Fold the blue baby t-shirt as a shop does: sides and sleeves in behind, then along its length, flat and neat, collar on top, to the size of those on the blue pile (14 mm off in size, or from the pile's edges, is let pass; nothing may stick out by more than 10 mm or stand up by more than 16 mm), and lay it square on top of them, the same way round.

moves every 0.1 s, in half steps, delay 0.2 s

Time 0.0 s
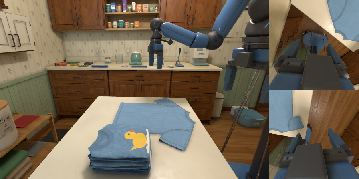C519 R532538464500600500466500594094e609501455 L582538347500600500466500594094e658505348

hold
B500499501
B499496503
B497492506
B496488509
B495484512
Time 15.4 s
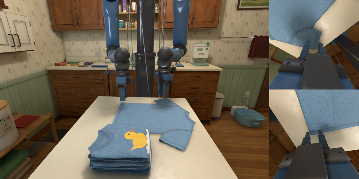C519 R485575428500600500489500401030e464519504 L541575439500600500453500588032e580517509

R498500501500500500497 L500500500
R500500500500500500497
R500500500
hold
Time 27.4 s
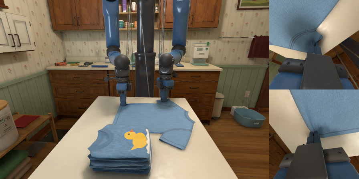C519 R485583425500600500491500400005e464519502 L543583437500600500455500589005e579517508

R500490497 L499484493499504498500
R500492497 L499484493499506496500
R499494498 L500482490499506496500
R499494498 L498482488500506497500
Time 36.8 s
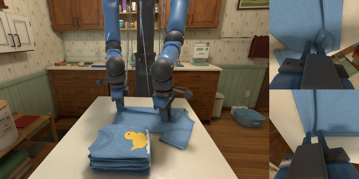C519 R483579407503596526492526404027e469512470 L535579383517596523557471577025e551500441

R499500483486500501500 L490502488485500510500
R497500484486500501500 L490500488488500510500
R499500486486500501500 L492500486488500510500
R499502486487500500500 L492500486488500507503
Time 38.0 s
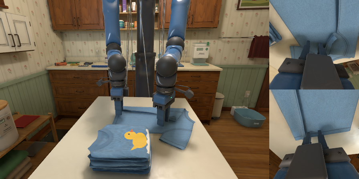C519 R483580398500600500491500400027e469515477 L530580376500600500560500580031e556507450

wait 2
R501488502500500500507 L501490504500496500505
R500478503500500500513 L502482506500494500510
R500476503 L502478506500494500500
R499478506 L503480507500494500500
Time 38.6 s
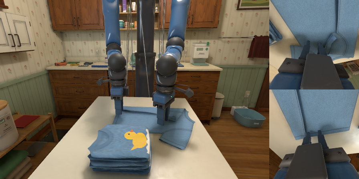C519 R483579398500600500491500400027e469515477 L530579377500600500558500581031e556507451

R498488517 L513488523
R498498530 L523498538
R502502537 L528502547
R502502534 L528502544
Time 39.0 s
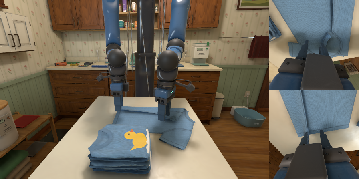C519 R482575401500600500491500400040e468515479 L532576380500600500556500583041e558509454

R500508523 L518508529
R499516508 L506516511
R500518500 L500518500
R499518498 L500518500
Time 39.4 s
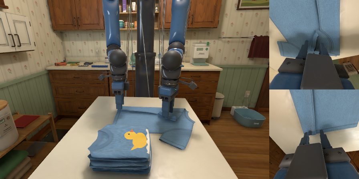C519 R483576407500600500491500400040e467517485 L537577388500600500556500583041e562514464

R500518500 L501518502
R500516503 L503516503
R500508503 L503508503
R500502500
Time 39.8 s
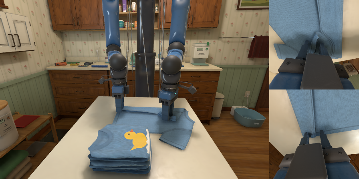C519 R483581407500600501491501400040e467517485 L537581388500600500556500583041e562514464

R501500494 L496500495
R500500490 L491500489
R498500488 L492500486
R498500488 L493500488
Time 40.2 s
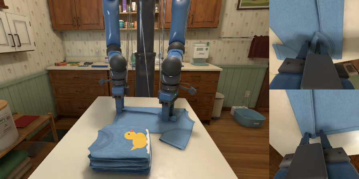C519 R483582407500600500491500400040e468517485 L537582388500600500556500583041e562514464

R500500490 L493498488
R500498490 L491498489
R500498490 L492500491
R501500489 L493500488
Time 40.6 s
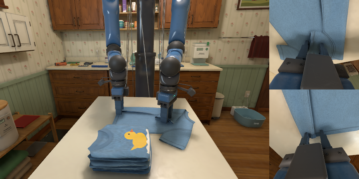C519 R482582404500600501491501400040e468516482 L535582385500600500556500583041e560512460

R500500487 L492500486
R498500488 L493500488
R500500490 L494500489
R500498490 L493498488
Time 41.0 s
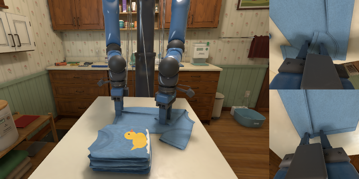C519 R482582401500600501491500400040e468516480 L533582382500600500556500583041e559511457

R500498490 L491498489
R500500490 L491498489
R498500488 L493500488
R498498488 L492500486
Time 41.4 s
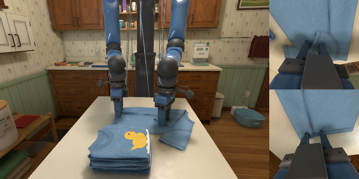C519 R482582399500600500491500400040e468515478 L531582380500600500556500583041e558509454

R498500488 L493500488
R500500490 L494498489
L495500494
hold
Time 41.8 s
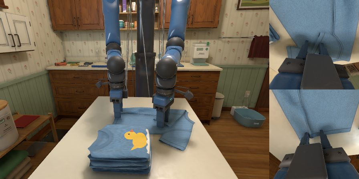C519 R482582397500600501491501400040e469514475 L530582377500600500556500583041e556507451

R500500500
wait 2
R500500503 L501500502
R501500504 L503500503
R501498507 L504498505
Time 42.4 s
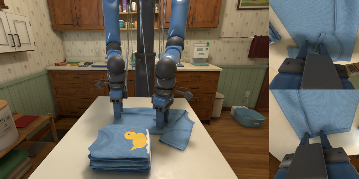C519 R482582396500600500491500400040e469514474 L529582376500600500556500583041e556507450

R500498510 L504498505
R500500510 L502500506
R500500510 L502500506
R500500510 L504500505
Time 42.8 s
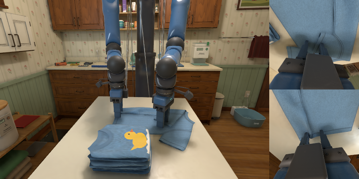C519 R482581397500600500491500400040e469514476 L530582377500600500556500583041e556507451

R500500510 L504500505
R502500509 L504500505
R502500509 L504498505
R501500507 L504498505
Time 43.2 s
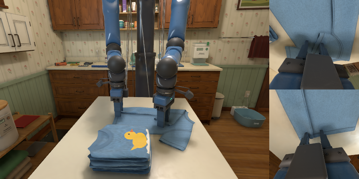C519 R482582399500600500491500400040e468515478 L531582378500600500556500583041e557508452

R501498507
hold
hold
hold
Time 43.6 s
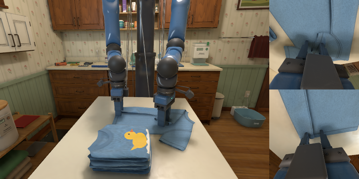C519 R482582401500600500491500400040e468516479 L531582379500600500556500583041e557509453

R500488500 L501490502
R500476500 L500480503
R500472500 L498478501
R499472496500500500496 L500476497500500500495
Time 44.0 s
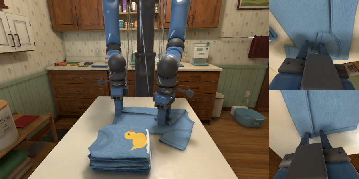C519 R482580401500600500491500400040e468516480 L531580379500600500556500583041e557509453

R497470471 L504472473500502500500
R498470443500500500491 L505468449500502500490
R496470431 L508468440500504500500
R495470430500500500495 L508468437500504500490
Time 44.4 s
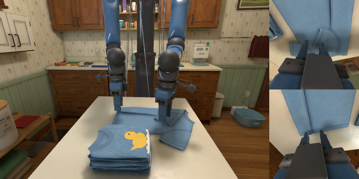C519 R482573397500600500491500400034e468515477 L532574375500600500556500583041e557508452

R496470431 L508468440500504500500
R497470436 L506468444
R497478446 L504474451
R498486456 L500482456
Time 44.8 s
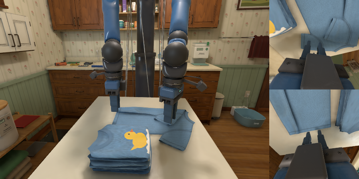C519 R481567381500600500492500400026e470509462 L533568361500600500559500581027e555500439

R499490460 L499488457
R498492463 L499488460
R498496478 L500492474
R499498493
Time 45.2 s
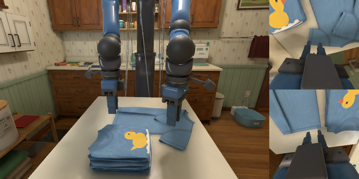C519 R480564371500600500492500400026e470502451 L533564351500600500559500581027e554489428

hold
hold
hold
hold
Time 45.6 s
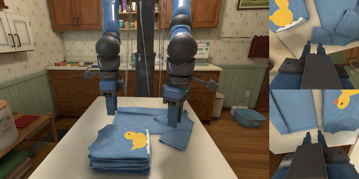C519 R480563369500600500491500400026e470500448 L533563349500600500559500581027e553485424

R500506500 L500506500
R500518500e500518500 L500518500e500518500
R500534500e500536500 L500534500e500536500
R500544500e500544500 L500544500e499542498
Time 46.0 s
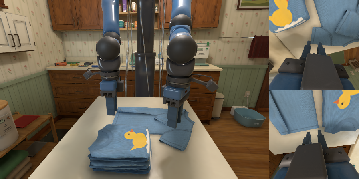C519 R480564369500600500492500400026e470500448 L533564349500600500559500581027e553485424

R500544500e500540500 L500544500e499538498
R500538500e500538500 L500540500e499538498
R500526500e500536500 L500526500e500538503
hold
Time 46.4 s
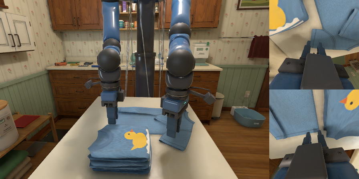C519 R480574369500600500492500400026e470508448 L533574349500600500559500581027e553493424

hold
R500498503
hold
hold
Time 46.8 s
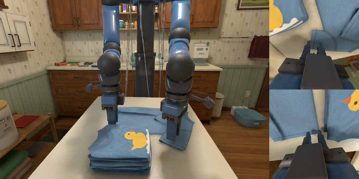C519 R480576369500600500492500400026e470513448 L533576349500600500559500581027e553498424

R500504497 L501506502
R500510497 L501510502
R500514500 L501512502
R500516500 L501514504
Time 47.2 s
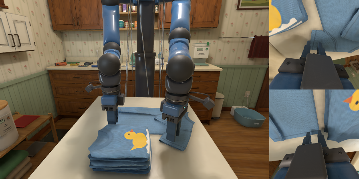C519 R480577369500600500492500400026e470513448 L533577349500600500559500581027e553498424

R502514499 L501516504
R502514499 L503516503
R502514499 L501512502
R500512500 L501510502
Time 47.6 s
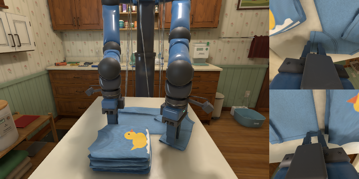C519 R480580369500600500492500400026e471512447 L533581350500600500559500581027e553497424

hold
hold
hold
R500500500 L500502503
R500504500 L501504502
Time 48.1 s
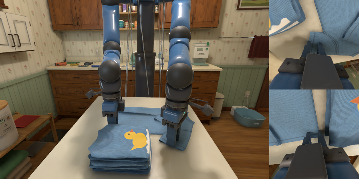C519 R480583368500600500492500400026e471512447 L534582350500600500559500581027e553496423

L500506500
R500502500 L500506500
L500508500
R500502500
